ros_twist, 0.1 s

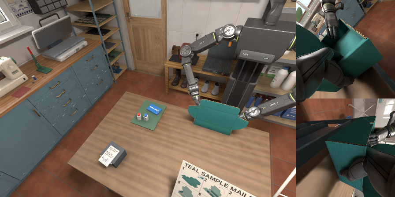R 489 -218 876, 69 -5 -72, -7 99 -13, 4, tips 13 31 104, 17 48 105, 4 47 104, -10 46 102, -23 45 92. L 466 8 876, 8 -4 -100, -15 99 -5, 34, tips 12 -18 104, 17 -63 105, 4 -66 105, -10 -65 102, -23 -63 92. Base. Camera 1258 -70 1832, -55 -43 -71, -53 84 -9

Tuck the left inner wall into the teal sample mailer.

right_twist: {linear: {x: 0.000, y: 0.000, z: 0.000}, angular: {x: 0.00, y: 0.00, z: 0.00}}
right_gripper: {position: 0.000}
right_thumb: {thumb_x: 0.000, thumb_y: 0.000, thumb_z: 0.000}
right_index: {index_x: 0.000, index_y: 0.000, index_z: 0.000}
right_middle: {middle_x: 0.000, middle_y: 0.000, middle_z: 0.000}
right_ring: {ring_x: 0.000, ring_y: 0.000, ring_z: 0.000}
right_little: {little_x: 0.000, little_y: 0.000, little_z: 0.000}
left_twist: {linear: {x: -0.003, y: 0.013, z: 0.003}, angular: {x: 0.10, y: -0.02, z: 0.00}}
left_gripper: {position: 0.020}
left_thumb: {thumb_x: 0.007, thumb_y: -0.027, thumb_z: 0.007}
left_index: {index_x: -0.001, index_y: 0.022, index_z: 0.000}
left_middle: {middle_x: 0.000, middle_y: 0.012, middle_z: 0.010}
left_ring: {ring_x: 0.000, ring_y: 0.000, ring_z: 0.000}
left_little: {little_x: 0.000, little_y: 0.000, little_z: 0.000}
cmd_vel: {linear: {x: 0.000, y: 0.000}, angular: {z: 0.00}}
